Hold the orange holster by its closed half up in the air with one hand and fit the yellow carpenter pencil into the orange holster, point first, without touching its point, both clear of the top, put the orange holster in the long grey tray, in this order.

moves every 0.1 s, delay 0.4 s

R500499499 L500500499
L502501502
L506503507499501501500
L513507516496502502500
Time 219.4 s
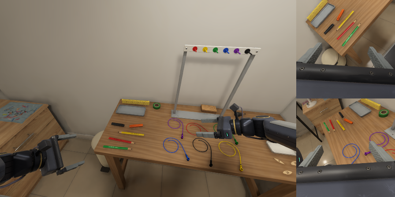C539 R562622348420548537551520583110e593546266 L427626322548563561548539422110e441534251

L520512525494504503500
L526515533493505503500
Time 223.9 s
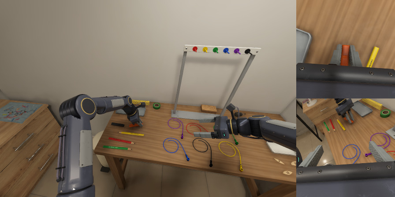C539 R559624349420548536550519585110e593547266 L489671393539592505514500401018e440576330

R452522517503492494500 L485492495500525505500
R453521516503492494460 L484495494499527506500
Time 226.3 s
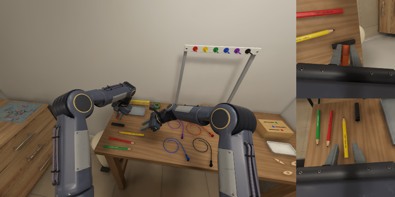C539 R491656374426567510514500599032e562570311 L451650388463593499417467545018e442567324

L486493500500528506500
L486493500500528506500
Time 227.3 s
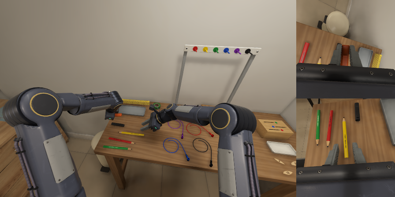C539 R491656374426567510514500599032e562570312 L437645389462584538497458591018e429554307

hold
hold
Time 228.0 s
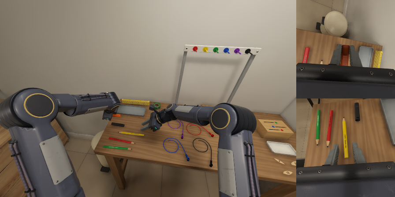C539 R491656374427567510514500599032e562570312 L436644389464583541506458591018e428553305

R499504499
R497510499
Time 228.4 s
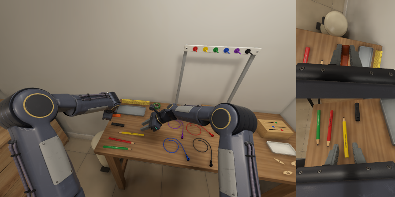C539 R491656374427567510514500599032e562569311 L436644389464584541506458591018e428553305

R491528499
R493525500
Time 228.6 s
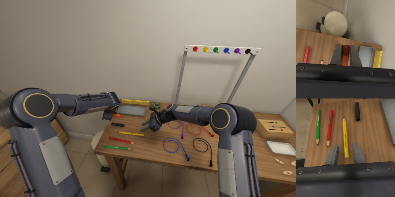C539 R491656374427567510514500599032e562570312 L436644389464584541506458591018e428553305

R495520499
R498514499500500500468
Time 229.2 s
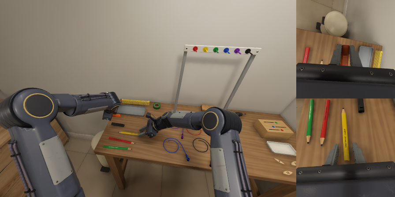C539 R486672374426567510513500599032e560579318 L436644389464584541506458591018e428553305

hold
hold
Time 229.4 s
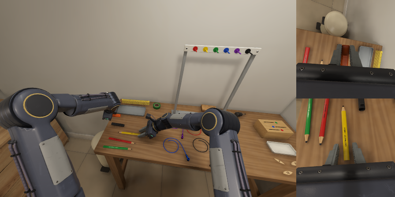C539 R486673374427567510513500599031e560581318 L436644389464584541506458591018e428553305

R500495499
R500489499
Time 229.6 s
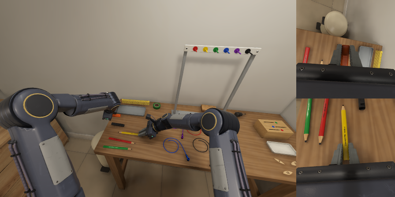C539 R486674374426567510513500599013e560582319 L436644389464584541506458591018e428553305

R501480499
R502473500501499500500
R503469502504499500500
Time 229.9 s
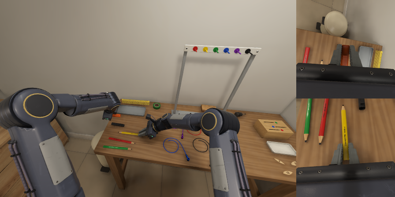C539 R486674374427567510514500599013e560582319 L436644389464584541506458591018e428553305

R506471504507499500500
R510472507510498499500
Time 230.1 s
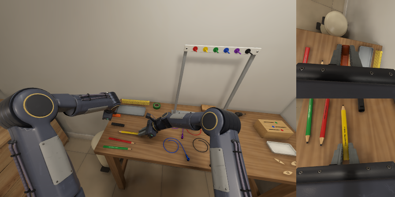C539 R486672374427567510514500599013e560580318 L436644389464584541506458591018e428553305

R513474510514498499500
R515474512516497499500
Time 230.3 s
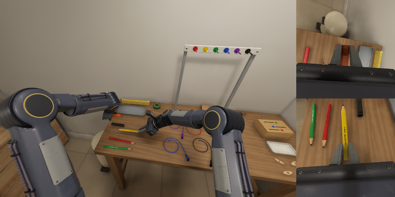C539 R486665374427567511513499599013e560576316 L436644389464584541506458591018e428553305

R516474513517497499500
R514474512516498498500
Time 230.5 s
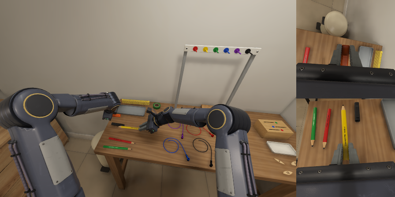C539 R487660375427567513513494599013e561573314 L436644389464584541506458591018e428553305

R512478510514499498500
R509484507510499499500
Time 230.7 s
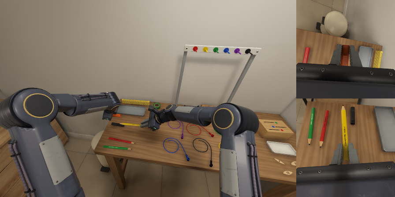C539 R491654378427565520511482598013e563570311 L436644389464584541506458591018e428553305

R506490504506499500500
hold
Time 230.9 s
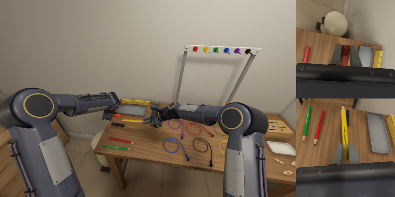C539 R494648381427563526508470595013e567567309 L436644389464584541506458591018e428553305

R501498500
hold
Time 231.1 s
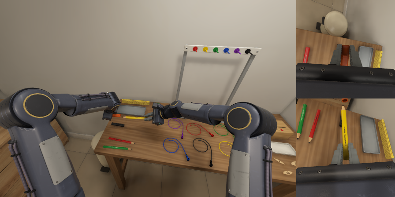C539 R496644383428562532507461592013e569565307 L436644389464584541506458591018e428553305

hold
R498499499
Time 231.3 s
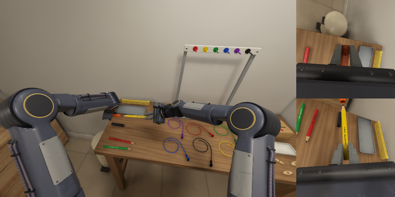C539 R497643384428561533506458591013e571565306 L436644389464584541506458591018e428553305

R495499499
R491500499
R489500499501500500500
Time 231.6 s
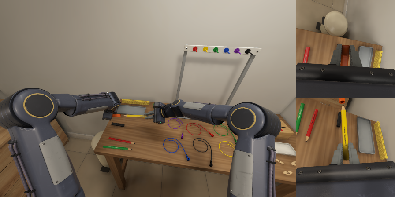C539 R497643384428561533506458591013e571565306 L436644389464584541506458591018e428553305

R487499499
R485499499
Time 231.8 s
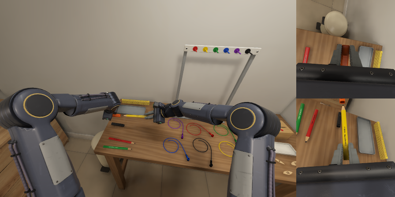C539 R496642384428561533506458591013e571565306 L436644389464583541506458591018e428553305

R483499500
R480499501
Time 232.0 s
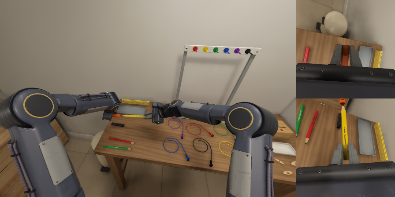C539 R494643384428561533506458591013e570565307 L436644389464583541506458591018e428553305

R477499501
R475499500
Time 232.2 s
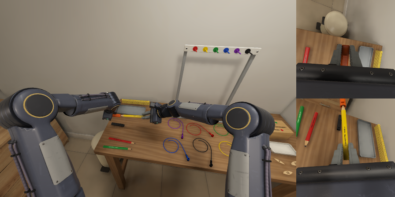C539 R491643384428560533506457590013e568565307 L436644389464583541506458591018e428553305

R474499501
R475499501
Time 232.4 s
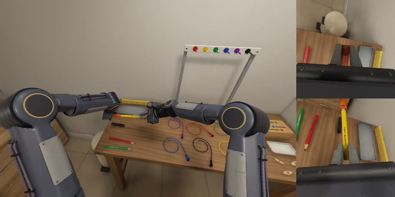C539 R487643385428560533506458590013e566566308 L436644389464583541506458591018e428553305

R479499500
R485499500
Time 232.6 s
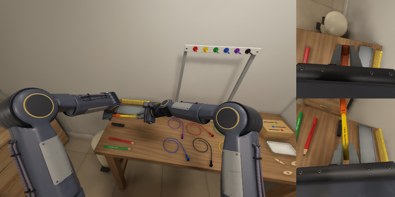C539 R482643385428560533506458590013e562566309 L436644389464583541506458591018e428553305

R490499500
R494499499
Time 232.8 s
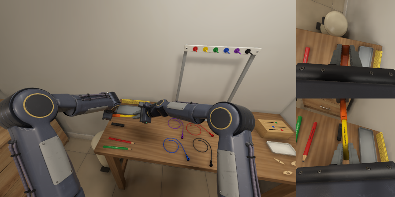C539 R476643385428560533506458590013e558567310 L436644389464583541506458591018e428553305

R498499499
R499499499500500500500
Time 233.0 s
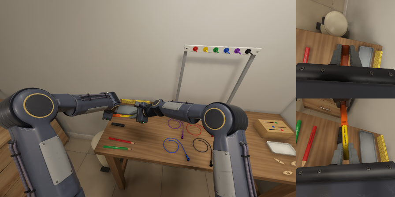C539 R473643385428560533506458590013e555567310 L436644389464584541506458591018e428553305

hold
hold
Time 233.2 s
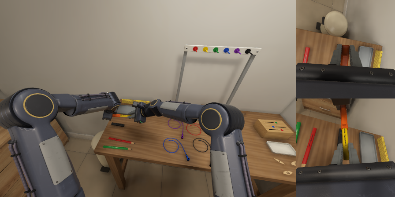C539 R470643386428560533506458590013e553568311 L436644389464583541506458591018e428553305

R500499499500500500527
hold
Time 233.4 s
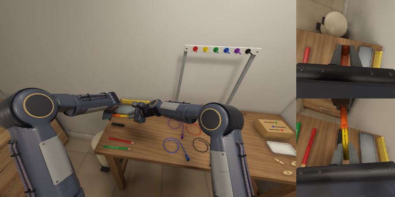C539 R470643386428561533506458590013e552568311 L436644389463583541506458591018e428553305

hold
hold
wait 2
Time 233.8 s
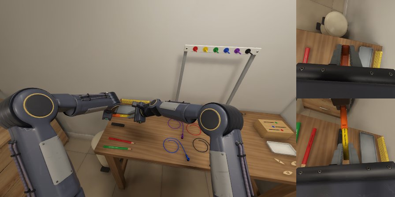C539 R470643386428561533506458590013e552568311 L436644389463583541506458591018e428553305

hold
hold
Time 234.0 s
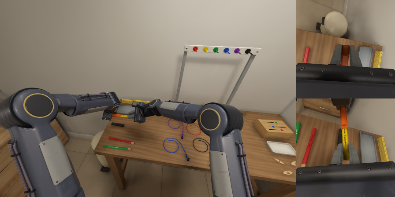C539 R470643386428561533506458590021e552568311 L436644389464583541506458591018e428553305

R502497498
R505495496
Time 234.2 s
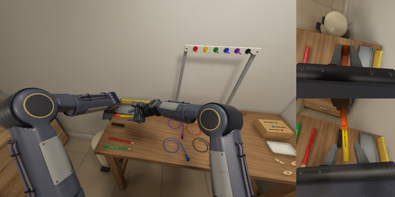C539 R470643386428561533506458590040e552568311 L436644389464584541506458591018e428553305

R511491494
R518486492
R524484491 L502500501
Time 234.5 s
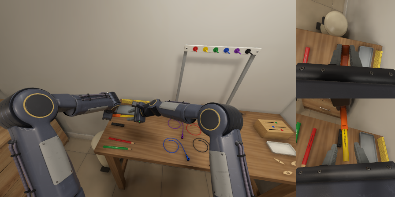C539 R470643386428561533506458590040e552568311 L436644389464584541506458591018e428553305

R528485491 L503502507500501500500
R531487491 L505507517498502500500
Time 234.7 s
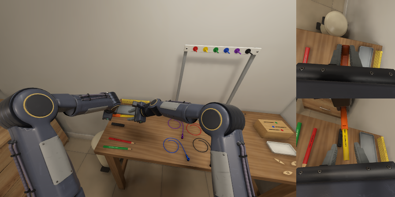C539 R471642385428561533506458590040e552567310 L436644389464584541506458591018e428553305

R533488491 L508511528497504501500e503522527
R530490492 L511516538496505501500
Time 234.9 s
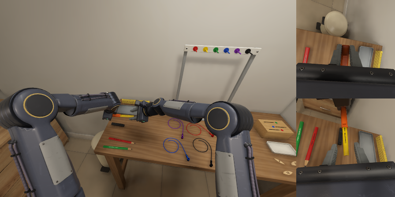C539 R474639384428561533506458590040e555564308 L436644389464584541506458591018e428553305

R522493494 L513518544495506501500
R511496497 L514518546495506501500
